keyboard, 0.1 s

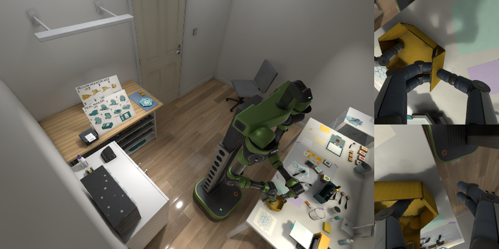R 831 1489 508, 12 94 32, -52 -21 83, 80, tips 0 -49 146, 12 48 147, -12 48 146. L 971 1458 485, -19 98 -6, 93 20 30, 0, tips 0 9 128, 12 -7 131, -12 -8 131. Base. Camera 2278, 7 76 65, 100 -10 0

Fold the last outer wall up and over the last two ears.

R> x1 L> a2 r2 s1 j1 thumb 0 1 0 middle 0 -1 1
